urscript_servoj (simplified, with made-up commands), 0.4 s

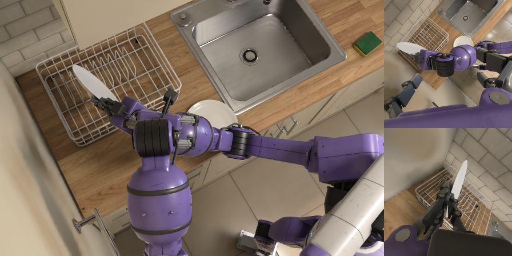R joints 55 15 -4 95 -12 -91 18, 736 -212 1202, 77 -32 -55, -25 -95 20, 3. L joints 113 38 -53 74 -71 94 -13, 525 -118 1435, 7 -43 -90, -99 -14 -1, 128. Torso joints 546. Camera 411 237 2473, 4 -33 -94, -96 -27 6
right: servoj([0.9558, 0.2667, -0.0710, 1.6504, -0.2145, -1.5925, 0.3143])
right: rq_move(248)
left: servoj([1.9692, 0.6622, -0.9192, 1.2965, -1.2467, 1.6361, -0.2184])
left: rq_move(0)
set_torso([0.546])

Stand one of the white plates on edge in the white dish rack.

right: servoj([1.0281, 0.2825, 0.1222, 1.4902, -0.1262, -1.4805, 0.4213])
right: rq_move(255)
left: servoj([1.9681, 0.6623, -0.9193, 1.2969, -1.2462, 1.6361, -0.2185])
